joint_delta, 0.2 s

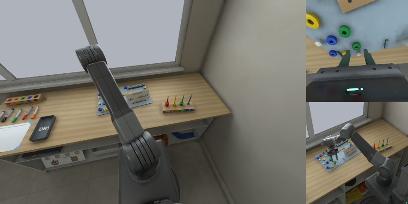R joints -23 68 58 12 77 24, 574 199 49, -42 5 -91, -11 -99 0, 42. Torso joints 485. Base. Head -11 49. Camera -91 -14 764, 64 -13 -75, -20 -98 0

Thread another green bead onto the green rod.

R500510498500492498500 B500500500
